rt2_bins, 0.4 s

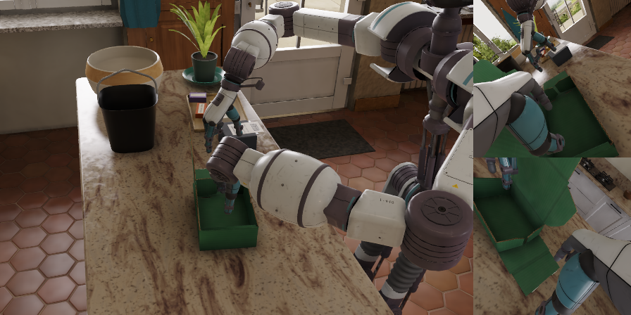R 558 -256 121, -20 -5 -98, 93 31 -20, 68, tips 21 -3 153, 21 118 155, 9 54 93. L 640 48 129, 0 -9 -100, 12 99 -9, 37, tips 21 -19 153, 21 -98 155, 9 -55 92. Base. Camera 947 1042 938, -27 -79 -55, -95 30 3

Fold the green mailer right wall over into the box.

0 108 104 113 124 138 77 108 128 128 128 128 128 128 128 128 128 125 114 75 143 127 119 173 128 128 128 128 128 128 128 129 129 128 128 128
